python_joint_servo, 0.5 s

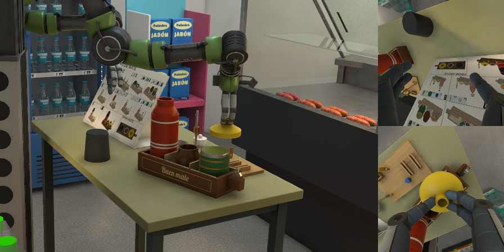R joints 13 17 82 40 -103 88, 561 -259 213, 0 0 -100, -5 -100 0, 15, tips 0 -16 144, 12 16 145, -12 16 145. L joints 1 -38 132 -15 -96 -80, 231 192 205, 9 -41 -91, -19 88 -43, 104, tips 0 61 145, 12 -60 147, -12 -60 147. Torso joints 827. Base. Camera 212 -1893 666, 14 95 -28, 99 -13 5
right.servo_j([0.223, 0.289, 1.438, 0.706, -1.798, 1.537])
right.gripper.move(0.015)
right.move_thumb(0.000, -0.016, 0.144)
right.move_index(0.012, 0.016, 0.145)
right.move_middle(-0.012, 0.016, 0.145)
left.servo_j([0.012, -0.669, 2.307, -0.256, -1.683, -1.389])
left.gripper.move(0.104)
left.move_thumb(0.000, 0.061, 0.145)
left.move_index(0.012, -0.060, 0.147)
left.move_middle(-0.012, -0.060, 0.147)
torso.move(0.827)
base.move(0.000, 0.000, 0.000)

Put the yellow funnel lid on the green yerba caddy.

right.servo_j([0.284, 0.226, 1.416, 0.688, -1.777, 1.438])
right.gripper.move(0.000)
right.move_thumb(0.000, -0.003, 0.138)
right.move_index(0.012, 0.005, 0.141)
right.move_middle(-0.012, 0.007, 0.142)
left.servo_j([0.012, -0.667, 2.306, -0.256, -1.684, -1.389])
left.gripper.move(0.105)
left.move_thumb(0.000, 0.062, 0.145)
left.move_middle(-0.012, -0.061, 0.147)
